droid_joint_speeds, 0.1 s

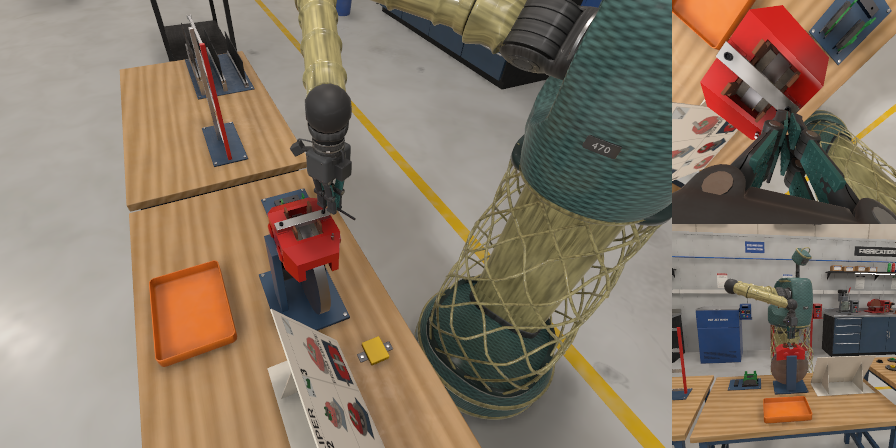R joints 129 75 40 128 91 75 137, 544 -395 369, -1 0 -100, -100 -3 1, 4. Torso joints 802. Base. Camera 986 34 944, -51 -47 -72, -68 73 1

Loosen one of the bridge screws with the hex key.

[0.00, 0.00, -0.01, 0.03, -0.06, 0.00, 0.01, 1.00, 0.000, 0.000, 0.000, 0.00]
